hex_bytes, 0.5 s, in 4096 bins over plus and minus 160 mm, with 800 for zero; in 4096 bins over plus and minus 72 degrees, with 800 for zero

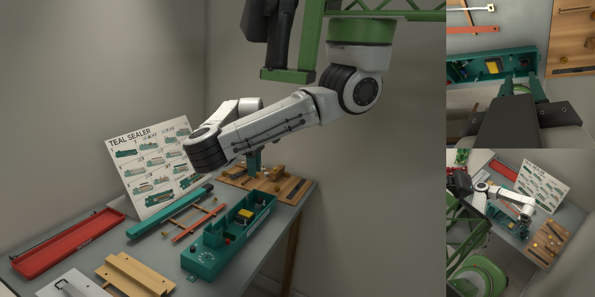R 128 461 941, 11 99 -6, 47 0 88, 35. Base. Camera 617, 1 37 93, 100 -3 0

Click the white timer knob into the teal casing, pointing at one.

8F1DCB7DA8317AD938A0A800800800
